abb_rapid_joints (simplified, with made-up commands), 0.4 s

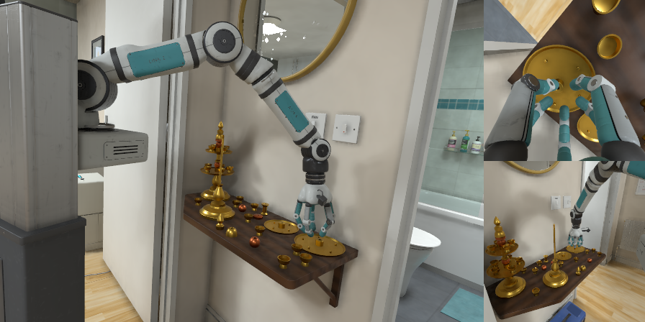R joints 50 60 76 -7 39 -106, 472 -516 49, 0 -12 -99, 48 87 -10, 41, tips 0 -29 146, 27 -9 146, 17 23 146, -17 23 146, -27 -9 147. Torso joints 732. Base. Camera -397 -694 384, 87 46 -16, 48 -87 9
MoveAbsJ [49.7,59.9,75.8,-6.9,39.0,-106.2], v10, fine, tool0;
g_MoveTo 41.0;
Set_thumb [0.0,-28.7,146.5];
Set_index [27.0,-9.0,146.5];
Set_middle [16.9,23.1,146.3];
Set_ring [-16.6,22.8,146.5];
Set_little [-27.4,-9.1,146.6];
Set_torso [732.0];
Set_base [0.0,0.0,0.0];

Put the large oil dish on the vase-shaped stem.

MoveAbsJ [50.3,62.2,72.6,-6.1,39.8,-107.3], v40, fine, tool0;
g_MoveTo 41.4;
Set_thumb [0.0,-28.4,146.7];
Set_index [27.3,-9.3,146.6];
Set_middle [16.5,22.9,147.0];
Set_ring [-17.0,23.3,147.0];
Set_little [-27.5,-9.0,146.9];
